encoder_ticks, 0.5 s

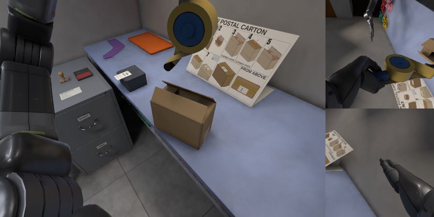R joints 83 72 -50 114 65 -51 31, 560 -303 1112, 55 15 -82, 79 21 57, 30, tips 55 104 74, 26 144 96, 4 153 102, -17 142 101, -40 124 84. L joints 119 62 -57 96 111 -80 -60, 474 264 1261, 76 -1 -65, 1 100 -1, 16, tips 15 -29 124, 20 -61 126, 4 -60 125, -13 -58 122, -29 -57 109. Torso joints 216. Base. Head 37 39. Camera 120 48 1305, 54 47 -70, 60 -80 -7
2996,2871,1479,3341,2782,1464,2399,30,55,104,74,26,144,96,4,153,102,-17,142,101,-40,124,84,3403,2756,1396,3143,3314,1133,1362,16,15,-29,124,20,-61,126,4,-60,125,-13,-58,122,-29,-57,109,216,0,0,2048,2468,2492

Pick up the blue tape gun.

2994,2874,1480,3341,2784,1467,2398,30,55,104,74,26,144,96,4,153,102,-17,145,98,-41,124,85,3405,2754,1396,3143,3313,1133,1366,1,17,-51,117,20,-46,120,4,-53,123,-13,-56,121,-28,-56,109,216,-1,-13,2061,2467,2492
